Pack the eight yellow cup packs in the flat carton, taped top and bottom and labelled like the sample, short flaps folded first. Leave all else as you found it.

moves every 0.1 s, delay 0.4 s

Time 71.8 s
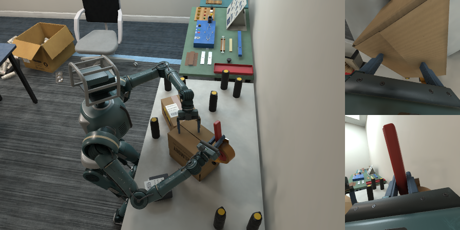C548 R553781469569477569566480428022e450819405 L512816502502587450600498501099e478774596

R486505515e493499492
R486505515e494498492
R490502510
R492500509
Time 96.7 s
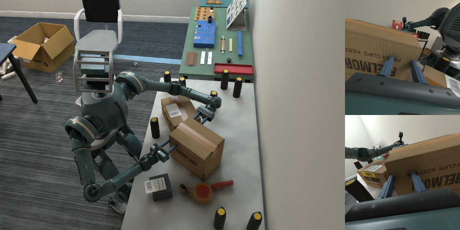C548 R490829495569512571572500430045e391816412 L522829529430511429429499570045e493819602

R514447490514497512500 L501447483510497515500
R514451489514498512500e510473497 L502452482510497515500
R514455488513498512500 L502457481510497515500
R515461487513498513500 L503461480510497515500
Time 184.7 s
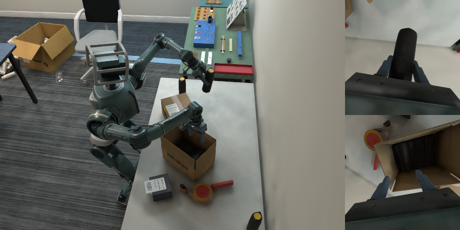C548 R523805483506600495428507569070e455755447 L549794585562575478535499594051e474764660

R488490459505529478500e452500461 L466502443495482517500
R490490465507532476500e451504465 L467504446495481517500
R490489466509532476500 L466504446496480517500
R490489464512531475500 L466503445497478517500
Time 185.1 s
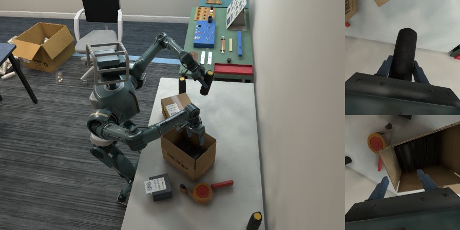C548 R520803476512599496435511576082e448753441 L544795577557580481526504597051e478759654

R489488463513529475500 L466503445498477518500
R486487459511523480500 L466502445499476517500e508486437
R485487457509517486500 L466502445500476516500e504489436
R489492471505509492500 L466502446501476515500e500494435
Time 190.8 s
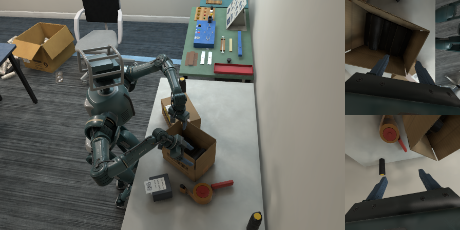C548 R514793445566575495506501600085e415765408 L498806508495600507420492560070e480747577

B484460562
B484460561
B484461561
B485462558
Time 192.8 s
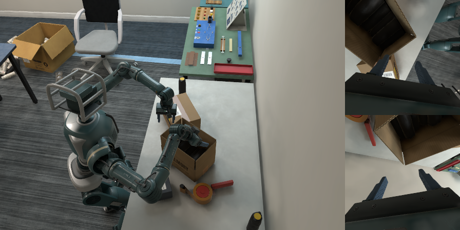C548 R529793472558575533450501586085e467765386 L480806516492600503401492505070e427747563

R529522450499513504500 L508514566504516494500
R529522449499514504500 L508513566505516493500e479505537
R528523449499514504500 L508513566505515493500
R528522450499513504500e496506495 L509512565505515493500
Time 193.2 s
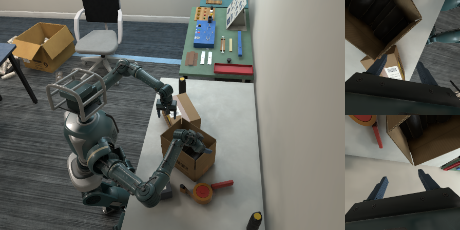C548 R535798462558577528458499591082e466768384 L482809530498600507401496517080e425748570

R528522450500513504500e497503497 L508513564505515493500
R528521450499514503500e500501500 L509513565506516493500
R528521450499515502500 L508513565507516494500
R528522450499514502500 L509513565508515494500
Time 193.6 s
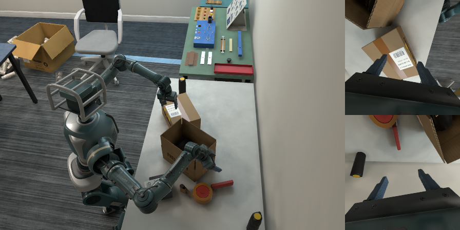C548 R547808441557581515476498597082e463773380 L485815557509599512408504538080e416751586

R528522450499514502500 L509513564509515494500
R528521450499514502500 L508513565509515494500
R528521450499515502500 L508512565509515495500
R527522450499515501500e518500519 L508512565509515495500e488515512
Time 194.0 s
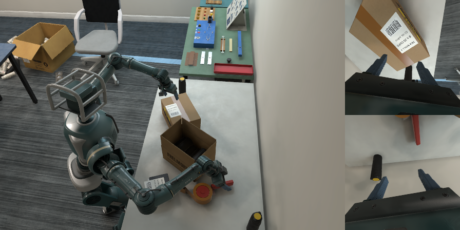C548 R559816420556583504496498600082e463774379 L488820584522596517419508559080e407756598

R526520454499514501500 L509512564510515494500e490515510
R517512470499509500500 L509512564510515494500
L508512561509514495500
L505507539506509497500
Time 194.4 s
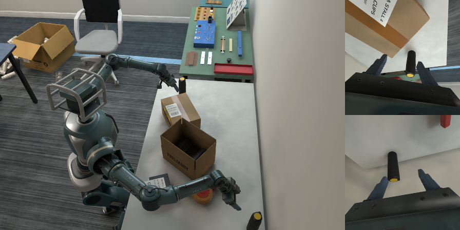C548 R569824401553585493514500599082e468776384 L491825607532592521433506574080e400764606

hold
hold
L500499498500500499500
hold
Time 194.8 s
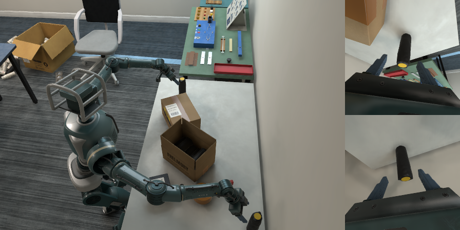C548 R576830388551585485527501596082e473776390 L494830633543587525450500587080e397771609

L500500500
hold
hold
L501500499
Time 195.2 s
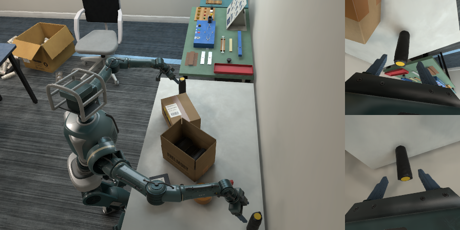C548 R576830389551585485527501596082e473776390 L495831637546585525453499588080e397772609

hold
L501500499
hold
hold
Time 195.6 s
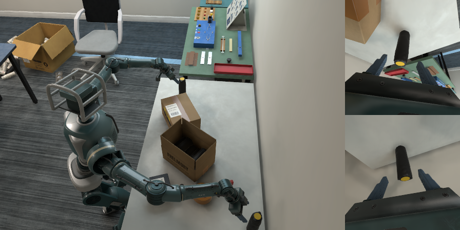C548 R576830389551585485527501596082e473776390 L495831637546585525453499588080e397772609

hold
R507518498498500493497 L506518503503500494497
R513536496496500486500 L512536506507500487500
R516547495495500483497 L514547508509500484497
R516543496495500483500 L515543508508500484500
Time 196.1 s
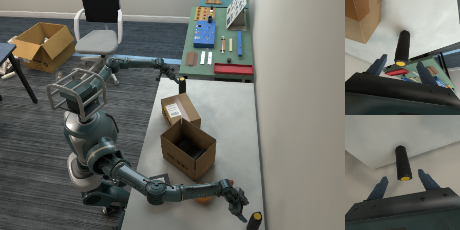C548 R576830389551585485527501596082e473776390 L495831637546585525453499588080e397772609

R517536496496499488497 L516535507505500488497
R518528495498499493500 L517528508503500493500
R520522495499500496500 L519521509502500496500
R519519494499500497500 L517519509502500498500
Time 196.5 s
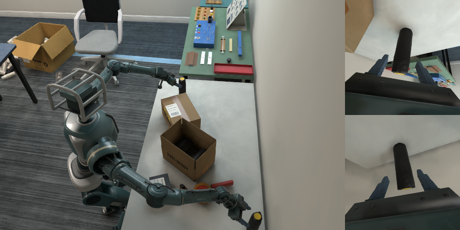C548 R581844387565573481527501596076e473781389 L500844639559574533453499588074e397778610

R513511497500500498500 L511511506
R505504498 L504504503501500499500
hold
R499500500499500500497 L500500500500500500497
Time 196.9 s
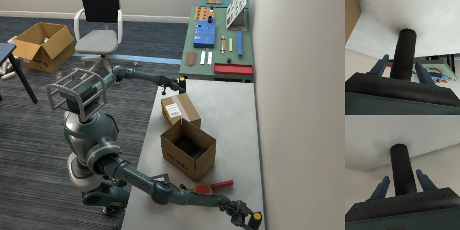C548 R589855385573565479527501596073e478790397 L507856643566566536453500588071e403788607

hold
R500500500500500500497 L500500500500500500497
hold
R500500499500500500497 L499500500500500500497
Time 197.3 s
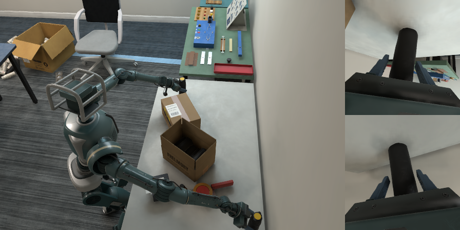C548 R591857385574565479527501596073e480795402 L509858644567565537453499588071e406791605

L500500500
R500500500500500500497 L500500500500500500497
hold
R500500501500500500497 L500500500500500500497
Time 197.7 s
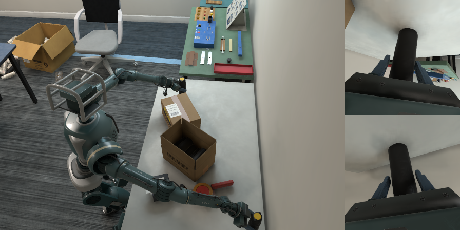C548 R591857385574564479526501596064e480795402 L509858644567565536453499588062e406791605

L500500500
R500500500500500500497 L500500500500500500497
hold
R500500500500500500497 L500500500500500500497
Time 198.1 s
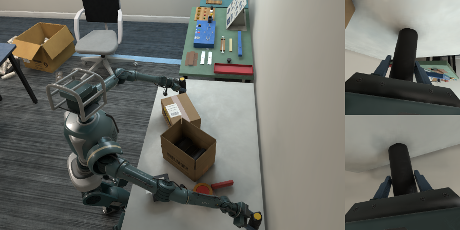C548 R591857385574564479526501596058e480795402 L509858644567565536453499588056e406791605

hold
R500500500500500500497
L500500500500500500497
hold
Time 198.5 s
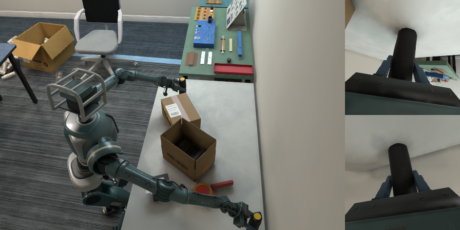C548 R591857385574564479526501596053e480795402 L509858644567565536453499588052e406791605

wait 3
R500500500500500500497
hold
L500500501
hold
L500501501
hold
hold
R500485500 L500485500
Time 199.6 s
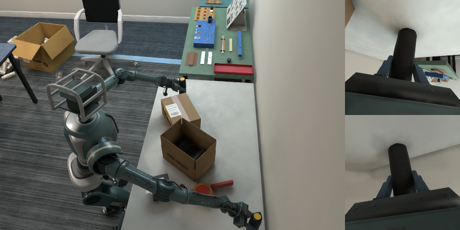C548 R591857385574564479526501596051e480795402 L509858644567565536453499588051e406791605

R500468500 L500469500
R500453499 L500454500
R499450501 L498451499e490471506
R496448507500499501500 L496448497
R490451515500496501500 L491449493499501501500
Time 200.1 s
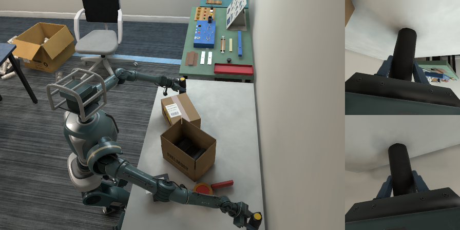C548 R591857385573565479526501596051e480793401 L509858644567565536453499588051e406790605

R480459528500493502500 L480454483499502502500
R472468540500490503500 L470458474499503503500
R467475548500488503500 L462463469498504503500
R465479551500487504500 L459467467498504503500
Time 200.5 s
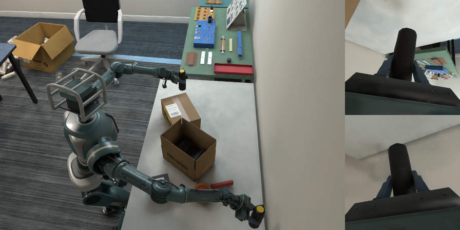C548 R590835386573565479526501596051e477783394 L508836644567565537453499588051e401779608

R464481553500486504500e486495487 L458469466498504504500e459484507
R464481553500486504500e489494491 L459469465498504504500e462486504
R464482552500486504500e491495493 L459469465498504504500
R464482552500487504500 L458470465498504504500
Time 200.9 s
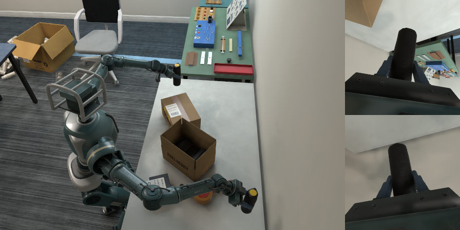C548 R580821400573567488514502599051e468777384 L497818634566568533456499590051e387768613

R464482553500486503500 L458469465498504504500
R464482553500486503500 L461471468498503504500
R464481552500486502500 L475481479499502502500
R464481552501486502500e504489506
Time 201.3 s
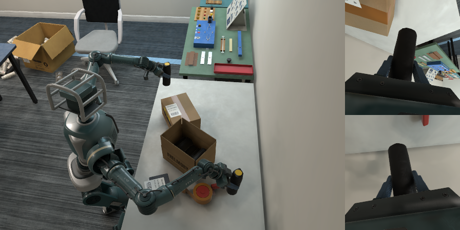C548 R565813421570571502494503600051e463776379 L480805620564572528461499592051e370763615

R464481553501486502500
R464481552501486501500 L501501501500500501500
R464481551501486501500
R466482548500487502500
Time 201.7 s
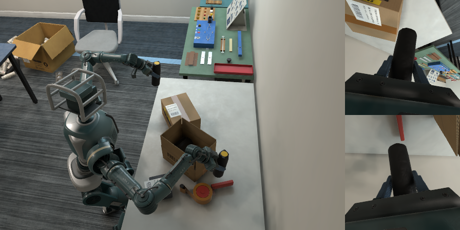C548 R550804443566573515475503597051e463774380 L465794608562575523465499594051e359763615

R478488531500492501500e506486511
Re501492504
R500500500
hold
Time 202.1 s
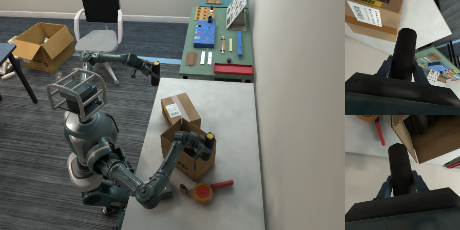C548 R535797464561574528457501590051e466769383 L465794607562575523466499594051e359762615

hold
hold
B501502496
B503506485
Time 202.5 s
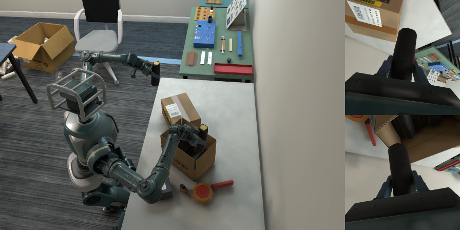C548 R529793472558575532450501587051e467765386 L465794607562575523466499594051e359762615

B506511469
B509516452
B511521440
B513524432
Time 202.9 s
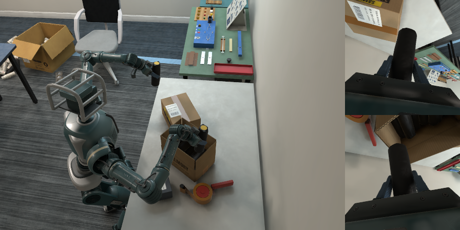C548 R529794471558575532451501587051e467765386 L466794607562575523466499594051e360762615

B514525428
B514524429
B513522435
B511519445
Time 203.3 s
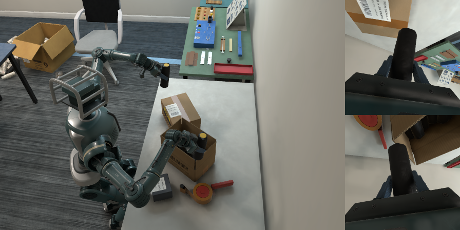C548 R526794458562575524464501593051e455765383 L483794601564575514480499598051e377762623

B508514458
B505509474
hold
hold
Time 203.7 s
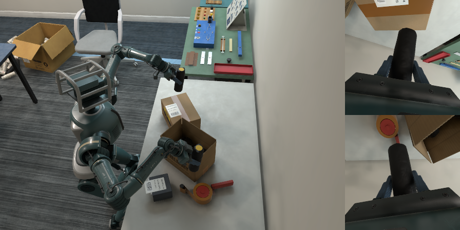C548 R520794440566575511483501599051e434765380 L506794589566575501500499600051e406762631

hold
hold
hold
hold
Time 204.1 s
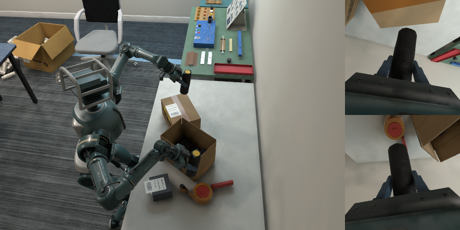C548 R517794434566575506490501599051e425765381 L513794584566575497506499600051e419762633

R500496500e500497500 L500496500e500497500
R500489500e500489500 L500489500e500489500
R500481500e500481500 L500481500e500481500
R500477500e500477500 L500477500e500477500
R500478500e500478500 L500478500e500478500
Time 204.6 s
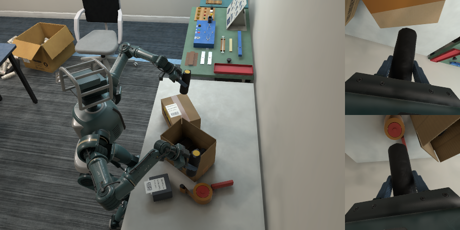C548 R517794434566575507489501599051e426765381 L512794584566575497506499600051e419762633

R500483500e500482500 L500483500e500482500
Re500490500 Le500490500
R500498500 L500498500
R500500500 L500500500
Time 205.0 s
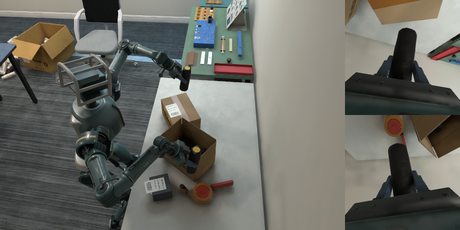C548 R517785434566575507489501599051e426759381 L513786584566575497506499600051e419756633

hold
hold
R498506523496494507500
R497512547491488514500
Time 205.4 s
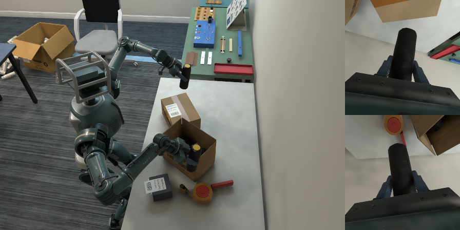C548 R517782434566575507489501599051e426754381 L513783584566575497506499600051e419751633

R497515560489484517500
R496515559489484517500e543476542
R495514557490483518500e541479547
R495514557491483518500e540486550
R495514558492481519500e539494554
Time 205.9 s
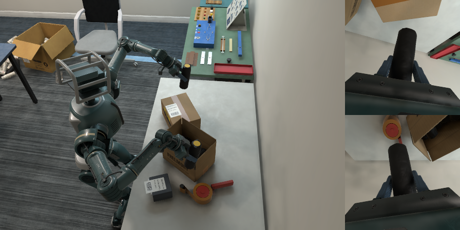C548 R516785443558581507481505598051e433750386 L512783584566575497506499600051e419751633

R495514558493480520500e537500558
R495513557494480520500e534505562
R495512553495481519500e528509562
R496507534497487512500
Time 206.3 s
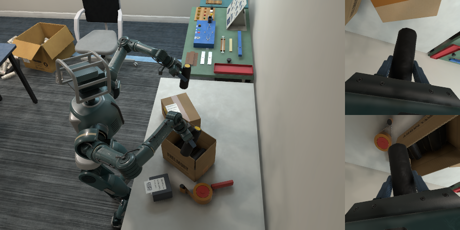C548 R514791468534594505456511589051e450742405 L512783584566575497506499600051e419751633

R498503513
R500499500500500500500
hold
hold
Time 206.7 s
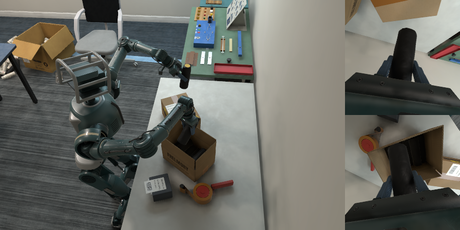C548 R512795488508600502433504574051e464743430 L513783584566575497506499600051e419751633

hold
hold
R500522499499500500500
R499544499498500501500
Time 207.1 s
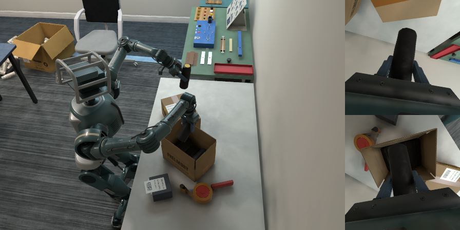C548 R512797494501600501428500569051e465744434 L512783584566575497506499600051e419751633

R499556499498500502500
R500554499498500502500e508523503
R499554499497500503500e508523508
R499554499495500505500e508524514
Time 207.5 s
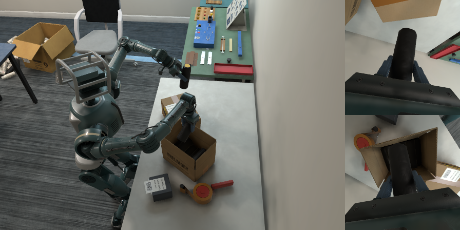C548 R512799494501600500428501569051e466745434 L512783584566575497506499600051e419751633

R499553499493500507500
R500550500492500508500
R500545501494500505500
R501539501
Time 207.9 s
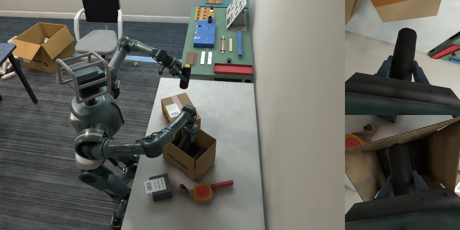C548 R511822494498600496428501569051e469756435 L512783584566575497506499600051e419751633

R501532500500500500500
R500526500500500500510e501513506
R500515501
hold
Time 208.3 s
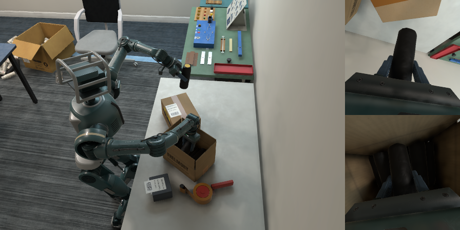C548 R511843494488598487428500569051e473768445 L513783584566575497506499600051e419751633

R500500500
R500498500
R502484502
R504468503
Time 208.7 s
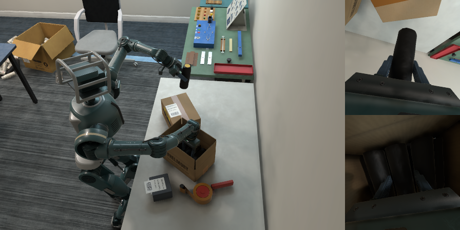C548 R511854494488598486428501569060e473774447 L513783584566575497506499600051e419751633

R502457501
R499454499501500499509e497472490
R498452498503500498500e496470486
R498451498504500496500e494471482
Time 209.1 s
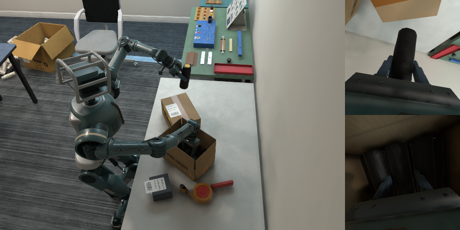C548 R512852494488598486428501569061e473773447 L513783584566575497506499600051e419751633

R499451499506500495500e492472480
R500451500507500494500e491473481
R500451501507500494500
R500454501506500494500
